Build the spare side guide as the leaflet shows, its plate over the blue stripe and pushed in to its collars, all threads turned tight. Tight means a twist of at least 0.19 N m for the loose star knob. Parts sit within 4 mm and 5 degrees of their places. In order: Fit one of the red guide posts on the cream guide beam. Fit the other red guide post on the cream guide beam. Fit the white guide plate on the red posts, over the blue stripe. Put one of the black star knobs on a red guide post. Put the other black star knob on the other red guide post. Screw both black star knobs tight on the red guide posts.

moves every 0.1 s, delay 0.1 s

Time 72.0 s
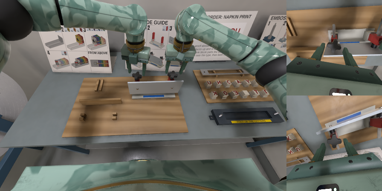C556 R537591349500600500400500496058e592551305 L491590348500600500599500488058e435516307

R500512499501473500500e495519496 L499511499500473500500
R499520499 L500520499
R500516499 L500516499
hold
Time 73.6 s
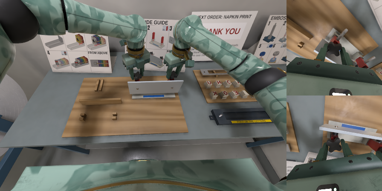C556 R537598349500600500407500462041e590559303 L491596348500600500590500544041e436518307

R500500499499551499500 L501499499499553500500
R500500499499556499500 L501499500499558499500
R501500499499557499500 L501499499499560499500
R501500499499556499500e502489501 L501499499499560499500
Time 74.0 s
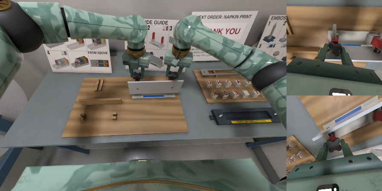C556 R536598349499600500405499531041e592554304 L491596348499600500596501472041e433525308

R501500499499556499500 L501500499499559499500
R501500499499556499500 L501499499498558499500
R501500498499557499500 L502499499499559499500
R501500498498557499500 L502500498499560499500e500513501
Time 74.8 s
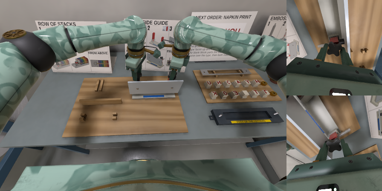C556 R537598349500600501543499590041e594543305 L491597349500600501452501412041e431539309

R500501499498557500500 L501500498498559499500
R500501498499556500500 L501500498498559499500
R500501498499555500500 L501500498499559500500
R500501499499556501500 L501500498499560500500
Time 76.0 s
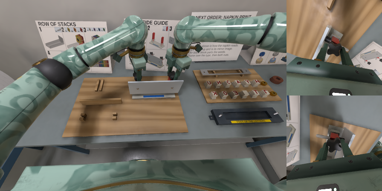C556 R537598349500600500546500411041e592528306 L491597348499600500469500595041e434555307

R499502500500499500510 L501500500500500500510
R499502500500499500504 L501500500500500500504
R500499500 L500498500
R500486499 L499487499
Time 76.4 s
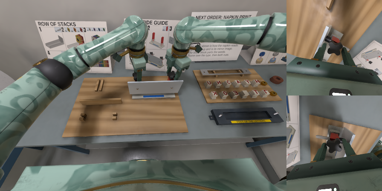C556 R537599349501600500545499411045e592528306 L491597348499600500470500595046e434555307

R499477499500496501500 L500477499501496500500
R499480499500479501500 L501480499501476500500
R500490496500461500513 L501489496500454500512
R501497483500452500500e511511496 L500495483500444500500
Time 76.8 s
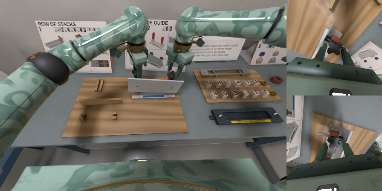C556 R537592349499600500557500418045e593526305 L491591348499600500456500590046e433550308

R501499469500449500500e518513492 L500498469501441500500
R501499462501450500500 L501500462501442500500
R501499464500454500500 L501500464500446500500
R501500478500471500500 L500500477499466500500
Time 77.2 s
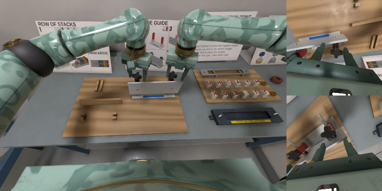C556 R537592338500600500597500478058e599531302 L492590338500600501403500526058e426542309

R500501493499490500500
hold
hold
R500519500 L500520499500500500500
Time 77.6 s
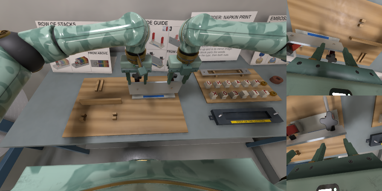C556 R537592333500600500600500504058e601532301 L492590332500600500400500496058e424538308

R500536500 L500536499
R500530501 L500530501
R500513504 L500513504
R500503506 L499503506
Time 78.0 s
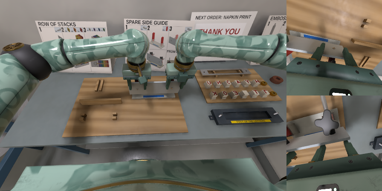C556 R537602333500600499600500504058e601538301 L492600332500600500400500496058e424545308

R499500508 L499501508
R499500508 L500500508
R500500506 L500500506
R501500502 L500501501
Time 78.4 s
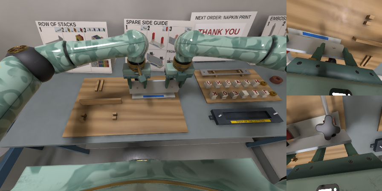C556 R537603336500600499600500504058e599539302 L492601336500600500400500496058e425546308

R501497498 L500498497
R501480495 L500481494
R500464494 L500465493
R500470495 L500470495
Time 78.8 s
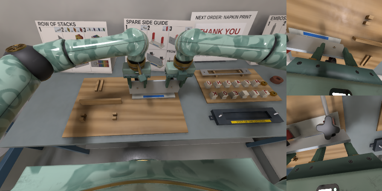C556 R537600335500600499600500504058e600537301 L492598334500600500400500496058e425544308

R500486497500498500500 L500486498500498500500
R500497500500487500500 L500497500500487500500
R500501501500472500500 L500501501500474500500
R500501501500457500500 L499501502500460500500
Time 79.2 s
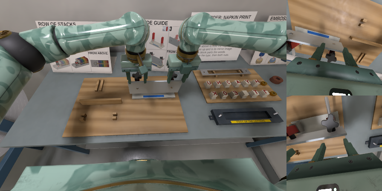C556 R537592335500600500599500512058e601532301 L492590333500600500401500488058e424538308

R499500504500447500500 L499499504500450500500
R499500508500443500500 L499499508500445501500
R500500511501443500500e496519502 L500500510500445501500
R500500512501442501500 L500500512501445500500
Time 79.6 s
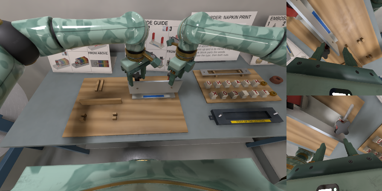C556 R537592337500600499565500576058e600538302 L492590336500600500432500426058e425531308

R500500511500441500500 L499499512501444500500
R499499511501442500500 L499499511501445500500
R499500512501442500500 L499500511501445501500
R499500512501442500500 L499500512500445501500
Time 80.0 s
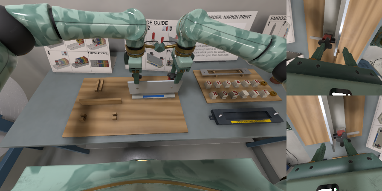C556 R537592342500600500483500599058e597545303 L492590341500600500510500400058e428525308

R500500511500442500500e490518502 L499499512501445500500
R499500511500441501500e489519502 L499499511501444500500
R499500510501441501500e489518501 L499499510501444500500
R500500506501442500500e490516500 L500499506501445500500
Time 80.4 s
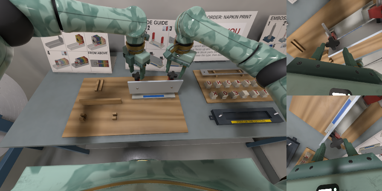C556 R537592347500600499413500549058e592552304 L491590346500600500581500441058e433519307

R500500501501443500500e492515499 L500499502501446500500e507490498
R500499499501452501500 L500499500501455500500
R500501499501465500500 L499501499500466500500e501499500
R500512499500481500500e499508498 L500512499500481500500e498512503
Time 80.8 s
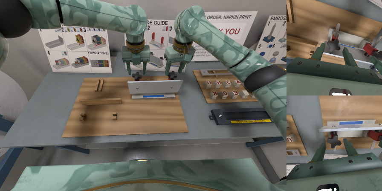C556 R537592349500600500404500471058e589559304 L492590348500600500599500514058e436515306

R499521500500494500500e500511496 L500521499e498518505
R500515500 L499515500
L500505499
R500499499
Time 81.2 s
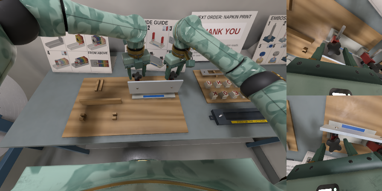C556 R536598349500600500411500454058e589563302 L491596348500600500595500530058e436519307

hold
L500499500500498500500
L500499500500487500500
R500499499500500500477 L499499500500477501476
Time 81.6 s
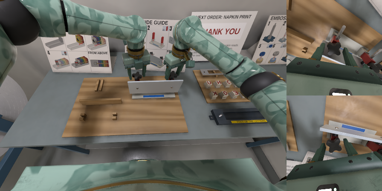C556 R536598349500600500411500455058e589563303 L491596348500600500595500531058e436519308

R500499499 L499499500500482501500
hold
L500500499
R500500499500503500500 L500500499500503499500
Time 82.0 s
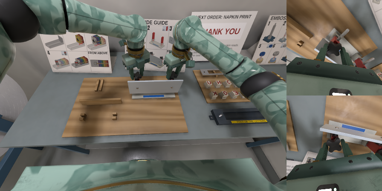C556 R536598349500600500411500455042e589563303 L491596348500600500585501552042e437518307

R500500499500516500500 L500500499500517499491
R500500500500532500492 L501500499500533500500
R500500500499545500500 L501500499499546500500
R500500500499553499500 L501500499499554499500
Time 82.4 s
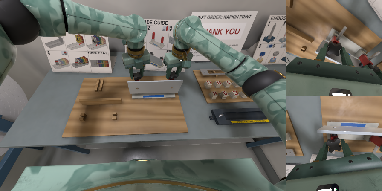C556 R536598349500600500402500478041e590561303 L491596348500600501596500529041e436520308

R500500499500558499500e504488502 L501500499499559499500e493516502
R500500499500558499500 L501500499498559499500
R501500499499558499500 L501500499498560499500
R501500499499558499500 L501501498498560499500
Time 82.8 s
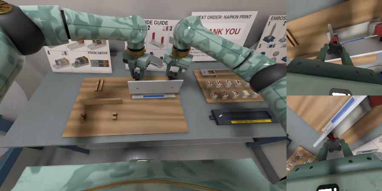C556 R536598349499600501418499558041e592555304 L491596348499600501585501447041e433526309

R501500499499558499500 L501501498498559499500
R501500498499558499500 L501501498498559499500
R500500498498558499500 L501501498498559500500e499514500
R500500499498558499500 L501501498498559500500
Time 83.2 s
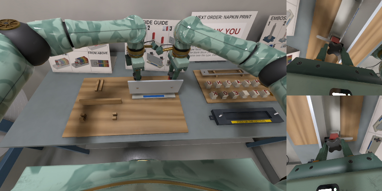C556 R536598349499600501492499600041e594549304 L491596348500600501512501401041e431534309

R500500498498558500500e499490502 L501501498498559500500
R500500498499558500500 L501501498498559500500
R500500499499558500500 L501501498498559500500
R500500499498558500500 L501501499498560500500
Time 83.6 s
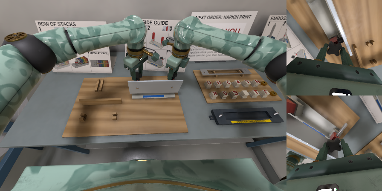C556 R537599349500600501572499570041e594544305 L491597348500600501430501428041e430540309

R500500499499559500500 L501501499499560501500
R499500499499557500500 L500501499499557501500
R499500499499551501500 L500501499499552500500
R499500499499543501500 L500501500499544500500
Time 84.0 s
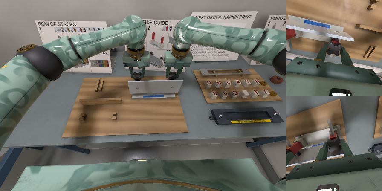C556 R537599349501600501599500489041e593538306 L491597348500600500400500509041e431547309

R499500499499534500500 L500501500500534500500
R499500499499526500500 L500501500500526500500
R499500499499518501500 L500501500501519501500
R500500499500512501500 L501501500501512501500
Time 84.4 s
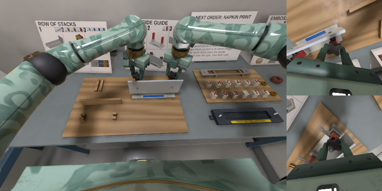C556 R537599349501600500580500440041e593534306 L491597348501600499419501559041e432551308

R500500499500507501500 L501501500501507501500
hold
hold
R499500499499501501510 L501501500501501501510
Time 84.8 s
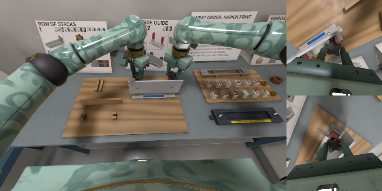C556 R537599349500600501574500432041e593533306 L491597348501600499426501567041e432551308

R499500499499501501505 L501501500501501501505
R500500500
R500500500500500500500
R500498500 L500498499
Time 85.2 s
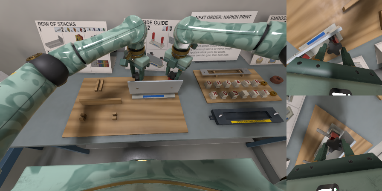C556 R536599349500600500573500432046e593534305 L491597349500600500426500568047e432551308

R500490500 L500491499
R500482500500500500534 L500482499500500500533
R500480499 L500479499
R501482498 L500480499
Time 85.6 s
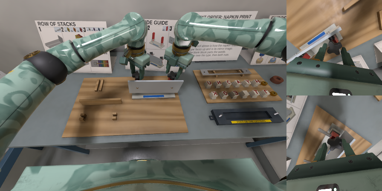C556 R536595349500600499573500432064e593531305 L491594348500600500427500568048e432549308

R502478497 L498478498
R504473495 L495474496
R510471489 L490471488
R516471483 L485472481
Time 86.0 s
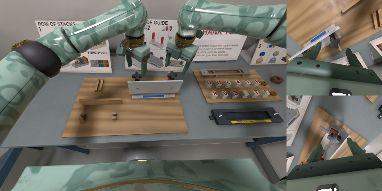C556 R537586348500600500573500432080e594526304 L490584347500600500426500568080e431542309

R517477481 L484478480
R515484483 L486484482
R511492489 L490491488
R506496494 L494496494
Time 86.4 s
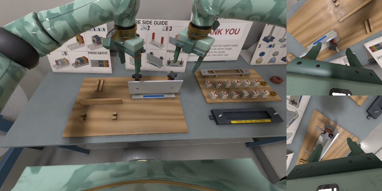C556 R544576341500600500573500432080e602520298 L484574340500600501427500568080e421535308

hold
hold
L500499499
hold
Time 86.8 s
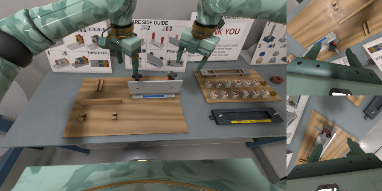C556 R545575339500600500573500432080e604519297 L483573338500600500427500568080e420534307

hold
hold
hold
hold
